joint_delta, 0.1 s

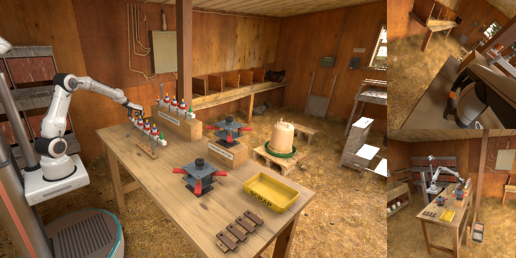R joints -31 24 95 -47 36 48, 681 315 879, 4 0 -100, 100 2 4, 7, tips 25 46 154, 25 87 156, 9 62 91, -14 59 81, -31 59 74. Torso joints 402. Base. Camera 76 -1236 1522, 56 72 -41, 79 -61 0

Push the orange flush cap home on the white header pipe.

R503464504525530452493t502512494i502487494m500502498r500502499l500501499 B500500500
